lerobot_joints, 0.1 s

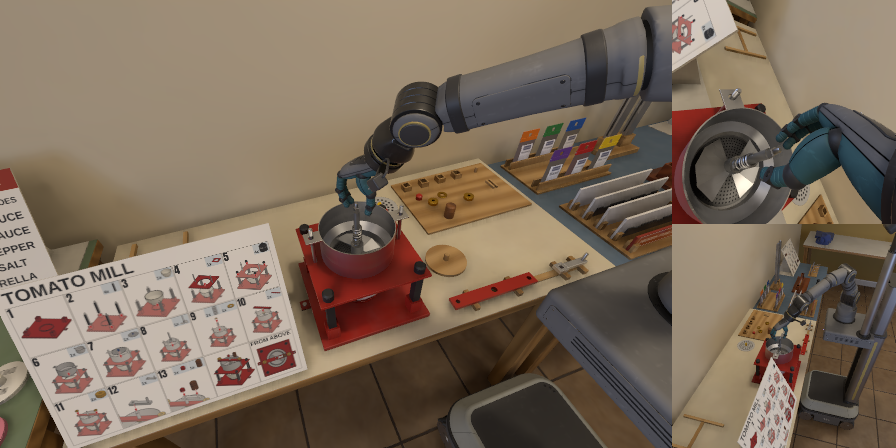R joints -68 32 -18 81 -9 37 31, 404 438 1034, -4 -4 -100, 87 49 -5, 35, tips 13 15 105, 18 62 105, 4 63 105. Torso joints 590. Base. Camera -20 595 1409, 71 -19 -68, -31 -95 -6
{"j1.pos": -68.2, "j2.pos": 32.5, "j3.pos": -18.2, "j4.pos": 81.5, "j5.pos": -8.7, "j6.pos": 37.0, "j7.pos": 31.0, "grip.pos": 43, "thumb_x.pos": 12.8, "thumb_y.pos": 15.2, "thumb_z.pos": 104.5, "index_x.pos": 17.7, "index_y.pos": 62.4, "index_z.pos": 105.4, "middle_x.pos": 3.8, "middle_y.pos": 62.8, "middle_z.pos": 105.4, "t1.pos": 590.0, "forward.pos": 0.0, "left.pos": 0.0, "turn_left.pos": 0.0}

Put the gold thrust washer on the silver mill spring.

{"j1.pos": -67.4, "j2.pos": 30.7, "j3.pos": -17.9, "j4.pos": 79.9, "j5.pos": -8.4, "j6.pos": 40.1, "j7.pos": 29.5, "grip.pos": 42, "thumb_x.pos": 12.8, "thumb_y.pos": 16.2, "thumb_z.pos": 104.5, "index_x.pos": 17.7, "index_y.pos": 62.3, "index_z.pos": 105.4, "middle_x.pos": 3.9, "middle_y.pos": 62.6, "middle_z.pos": 105.4, "t1.pos": 590.0, "forward.pos": 0.0, "left.pos": -0.2, "turn_left.pos": 0.0}
